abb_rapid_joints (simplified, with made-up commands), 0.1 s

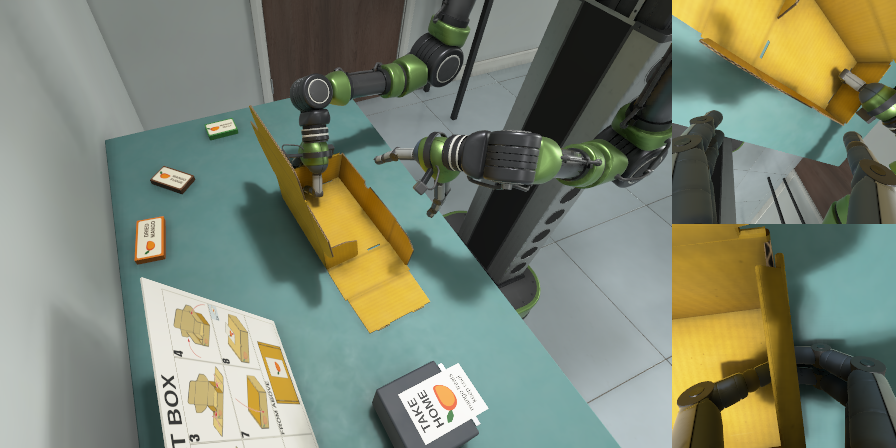R joints -6 7 92 36 -85 90, 555 -117 1, 23 -4 -97, 4 -100 5, 5, tips 0 -10 125, 12 12 130, -12 12 130. L joints 0 -17 131 56 -79 130, 399 75 142, 12 -42 -90, 48 -77 42, 126, tips 0 76 145, 12 -74 146, -12 -74 147. Torso joints 614. Base. Camera 771 521 714, -27 -56 -78, -91 41 2
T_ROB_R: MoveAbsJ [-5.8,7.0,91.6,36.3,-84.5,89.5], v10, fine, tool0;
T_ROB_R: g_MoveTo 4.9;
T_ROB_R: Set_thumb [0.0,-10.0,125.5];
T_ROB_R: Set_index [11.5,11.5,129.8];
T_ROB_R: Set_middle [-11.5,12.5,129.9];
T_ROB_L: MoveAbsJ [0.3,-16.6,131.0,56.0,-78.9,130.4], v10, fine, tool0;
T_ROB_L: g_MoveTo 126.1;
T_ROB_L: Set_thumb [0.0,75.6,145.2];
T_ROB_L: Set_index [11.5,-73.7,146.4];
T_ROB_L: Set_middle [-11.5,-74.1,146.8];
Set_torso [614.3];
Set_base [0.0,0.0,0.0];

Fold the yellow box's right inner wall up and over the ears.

T_ROB_R: MoveAbsJ [-5.8,7.0,91.1,36.4,-84.3,89.3], v20, fine, tool0;
T_ROB_R: g_MoveTo 0.0;
T_ROB_R: Set_thumb [0.0,-7.3,124.3];
T_ROB_R: Set_index [11.5,6.6,127.3];
T_ROB_R: Set_middle [-11.5,11.6,131.0];
T_ROB_L: MoveAbsJ [9.5,-16.6,124.9,65.2,-75.5,136.8], v400, fine, tool0;
T_ROB_L: Set_thumb [0.0,75.9,145.3];
T_ROB_L: Set_index [11.5,-74.1,146.3];
T_ROB_L: Set_middle [-11.5,-74.0,146.5];
